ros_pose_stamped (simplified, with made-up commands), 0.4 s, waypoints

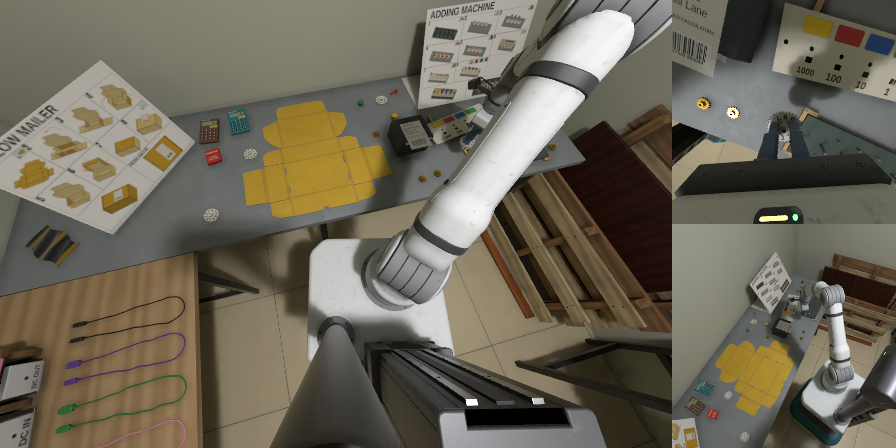R 514 -309 98, 0 1 -100, 69 -73 -1, 15. Base. Camera -21 149 695, 36 -1 -93, -1 -100 0
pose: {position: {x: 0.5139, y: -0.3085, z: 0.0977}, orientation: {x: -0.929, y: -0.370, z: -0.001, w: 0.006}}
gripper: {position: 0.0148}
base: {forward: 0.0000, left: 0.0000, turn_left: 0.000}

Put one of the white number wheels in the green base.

pose: {position: {x: 0.5025, y: -0.4190, z: 0.0863}, orientation: {x: -0.974, y: -0.227, z: 0.000, w: 0.002}}
gripper: {position: 0.0000}
